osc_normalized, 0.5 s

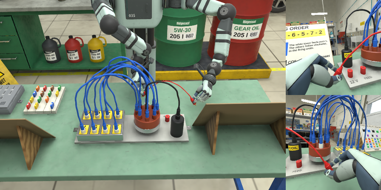R 518 28 84, 59 49 -64, 75 -61 23, 4, tips 13 27 104, 13 49 105, 6 38 53, -8 36 47. L 585 265 86, 32 -69 -65, -95 -18 -27, 4, tips 13 -27 104, 13 -49 106, 5 -38 52, -9 -36 47. Base. Camera 1498 52 856, -78 -2 -63, -1 100 -2

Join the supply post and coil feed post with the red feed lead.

[0.001, 0.000, 0.000, 0.000, 0.000, 0.000, 1.00, 0.000, 0.000, 0.000, 0.000, 0.000, 0.000, 0.000, 0.000, 0.000, 0.000, 0.000, 0.000, 0.001, 0.000, 0.000, 0.000, 0.000, 0.000, 1.00, 0.000, 0.000, 0.000, 0.000, 0.000, 0.000, 0.000, 0.000, 0.000, 0.000, 0.000, 0.000, 0.155, 0.483, -0.008]
